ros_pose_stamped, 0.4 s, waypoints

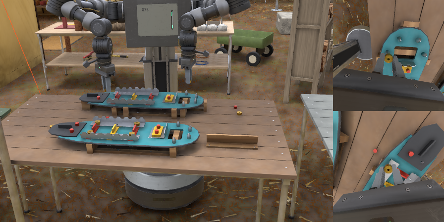R 489 -241 131, 0 0 -100, -79 -62 0, 21. L 397 149 131, -1 0 -100, 95 -31 -1, 22. Base. Camera 2114 61 734, -91 -1 -41, 0 100 -3
right_pose: {position: {x: 0.4888, y: -0.2414, z: 0.1314}, orientation: {x: -0.899, y: 0.438, z: -0.001, w: 0.001}}
right_gripper: {position: 0.0213}
left_pose: {position: {x: 0.3969, y: 0.1493, z: 0.1308}, orientation: {x: -0.808, y: -0.589, z: 0.002, w: 0.002}}
left_gripper: {position: 0.0217}
base: {forward: 0.0000, left: 0.0000, turn_left: 0.000}

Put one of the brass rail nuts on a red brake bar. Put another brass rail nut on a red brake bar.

right_pose: {position: {x: 0.4627, y: -0.2179, z: 0.1231}, orientation: {x: -0.946, y: 0.323, z: 0.000, w: 0.000}}
right_gripper: {position: 0.0000}
left_pose: {position: {x: 0.3948, y: 0.0470, z: 0.1305}, orientation: {x: -0.557, y: -0.830, z: 0.000, w: 0.001}}
left_gripper: {position: 0.0000}
base: {forward: 0.0001, left: 0.0000, turn_left: 0.000}
